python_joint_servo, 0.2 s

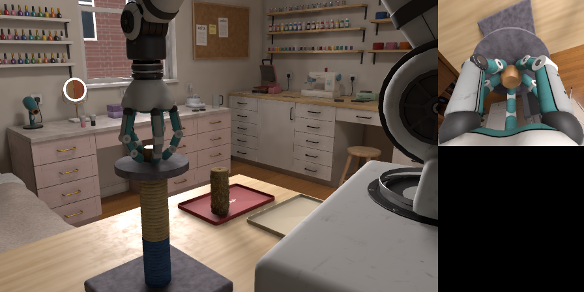R joints 7 22 105 1 53 165, 559 -41 323, 1 0 -100, -99 -12 -1, 36, tips 0 -26 145, 25 -7 146, 15 21 146, -15 22 146, -25 -8 146. Torso joints 803. Camera 22 453 519, 58 -78 -25, -80 -60 -1
arm.servo_j([0.128, 0.390, 1.837, 0.020, 0.920, 2.879])
arm.gripper.move(0.036)
arm.move_thumb(0.000, -0.026, 0.145)
arm.move_index(0.025, -0.007, 0.146)
arm.move_middle(0.015, 0.021, 0.146)
arm.move_ring(-0.015, 0.022, 0.146)
arm.move_little(-0.025, -0.008, 0.146)
torso.move(0.803)

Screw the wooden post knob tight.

arm.servo_j([0.129, 0.387, 1.840, 0.020, 0.918, 2.818])
arm.gripper.move(0.049)
arm.move_thumb(0.000, -0.032, 0.147)
arm.move_index(0.031, -0.010, 0.146)
arm.move_middle(0.019, 0.026, 0.147)
arm.move_ring(-0.019, 0.027, 0.146)
arm.move_little(-0.031, -0.010, 0.146)
